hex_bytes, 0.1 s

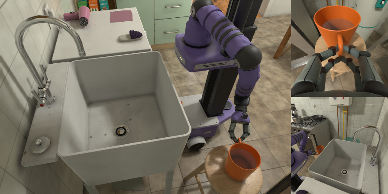R 464 914 555, -16 58 -80, -98 -1 19, 0, tips 19 -3 145, 18 11 145, -18 9 147, -18 -4 144. Camera 923, -2 72 69, 100 2 0

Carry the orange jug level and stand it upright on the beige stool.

7EB7FF812800800800FFF800800800800800800800800800800800800
